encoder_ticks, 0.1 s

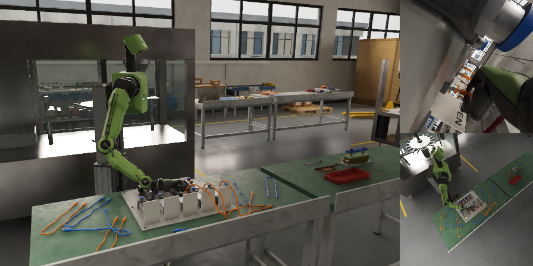R joints -13 31 70 28 -56, 477 -426 947, 83 -54 -12, 55 84 -2, 0, tips 17 36 105, 19 56 107, 6 46 63, -10 44 56. Torso joints 895. Base. Camera 747 -1870 1629, -14 96 -24, 99 15 1
1902,2401,2846,2363,1407,0,17,36,105,19,56,107,6,46,63,-10,44,56,895,0,0,2048

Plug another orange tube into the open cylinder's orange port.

1906,2399,2830,2373,1407,0,22,61,90,26,31,85,6,46,62,-10,44,55,895,0,0,2048
